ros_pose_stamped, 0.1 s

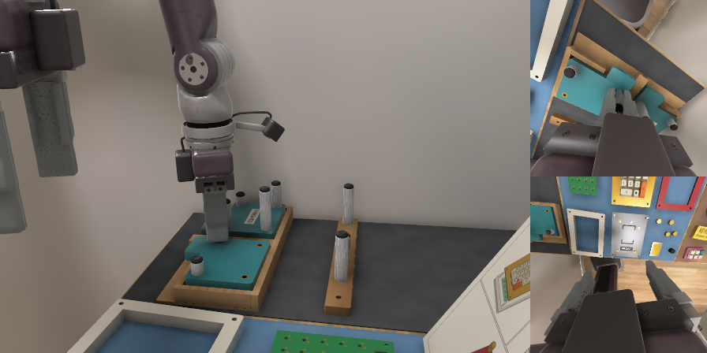R 306 -214 1087, 0 0 -100, 0 -100 0, 94. L 412 81 905, 0 0 -100, -12 99 0, 15. Camera 456 -548 1203, 4 94 -34, 100 -5 -3
right_pose: {position: {x: 0.3063, y: -0.2138, z: 1.0871}, orientation: {x: -1.000, y: 0.000, z: 0.001, w: 0.000}}
right_gripper: {position: 0.0940}
left_pose: {position: {x: 0.4121, y: 0.0814, z: 0.9051}, orientation: {x: -0.061, y: 0.998, z: 0.000, w: 0.002}}
left_gripper: {position: 0.0149}

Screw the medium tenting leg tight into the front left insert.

left_pose: {position: {x: 0.4127, y: 0.0813, z: 0.9053}, orientation: {x: -0.063, y: 0.998, z: 0.001, w: 0.003}}
left_gripper: {position: 0.0000}
